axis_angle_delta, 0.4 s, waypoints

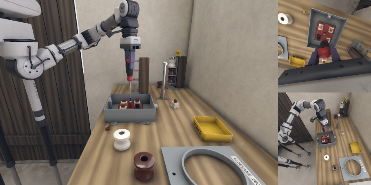R 680 36 238, 0 0 -100, -48 88 0, 31. Base. Camera 706 -598 330, 2 94 -33, 100 -2 1

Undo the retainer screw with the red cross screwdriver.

position: 0.1 -0.1 -0.4; rotation: -0.01 0.00 1.00 34.5; gripper: 2.1
base: 0.0 0.0 0.0
